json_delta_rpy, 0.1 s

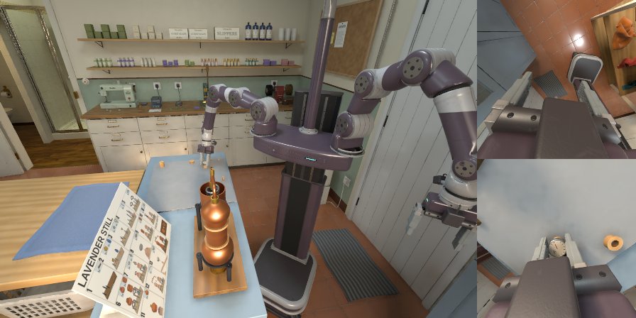R 18 -606 879, 29 5 -96, 15 -99 0, 34. L 331 456 1116, 0 0 -100, 0 -100 0, 94. Base. Camera 966 200 1585, -76 -44 -48, -50 86 1

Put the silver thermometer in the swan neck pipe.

{"right": {"position": {"x": -1.0, "y": -0.1, "z": 8.0}, "grip": 0.26}}
